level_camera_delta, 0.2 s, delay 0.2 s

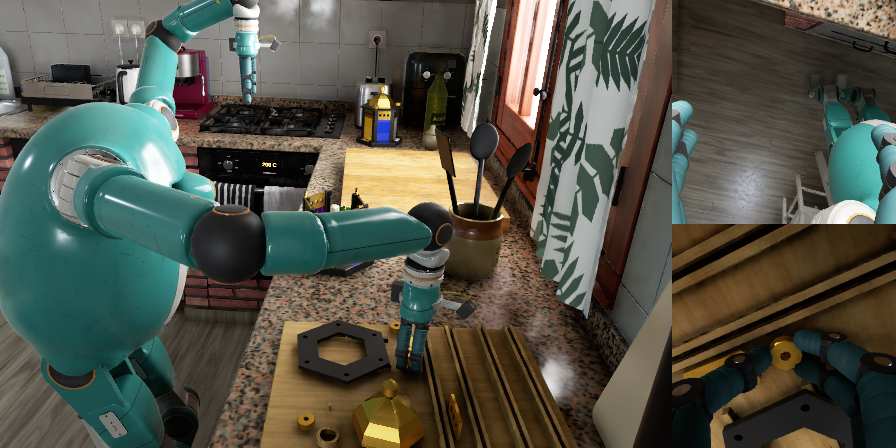R 143 551 730, -1 100 -2, -37 -2 -93, 14, tips 0 -17 145, 12 15 146, -12 14 146. L -217 254 1422, 0 100 0, 12 0 -99, 126, tips 0 75 145, 12 -74 147, -12 -74 147. Base. Camera 580, 1 40 92, 100 -3 0

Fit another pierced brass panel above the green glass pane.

R500497500500500500486t500514494i500489496m500490496 B500500500
